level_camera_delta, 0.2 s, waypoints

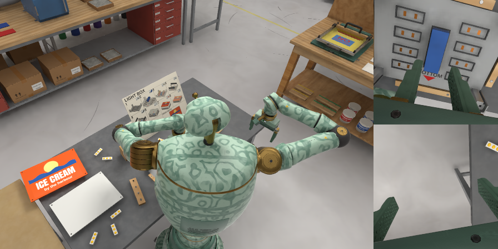R 430 993 882, 0 100 0, -76 0 66, 110. L 8 1160 896, -3 100 -4, 71 5 70, 36. Base. Camera 1305, 4 73 68, 100 -5 0

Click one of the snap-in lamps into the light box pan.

R500501500 L461517564489486505500 B500500500
